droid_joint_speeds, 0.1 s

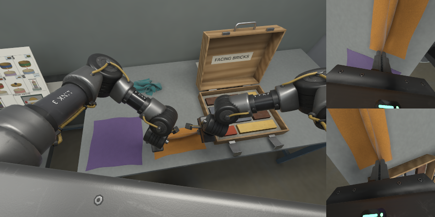R joints 75 20 -122 105 -47 -39 62, 455 -135 69, 29 8 -95, 92 26 30, 2. L joints 72 -1 -123 105 -75 -40 127, 388 76 70, 29 9 -95, -92 -26 -31, 2. Torso joints 935. Base. Head 7 57. Camera 119 9 777, 54 7 -84, 12 -99 0

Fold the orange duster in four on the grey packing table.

[-0.20, 0.03, -0.09, -0.04, 0.28, -0.29, -0.21, 1.00, -0.21, -0.11, -0.14, -0.15, -0.01, -0.26, 0.11, 1.00, 0.001, 0.000, 0.000, 0.00, 0.00, 0.00]
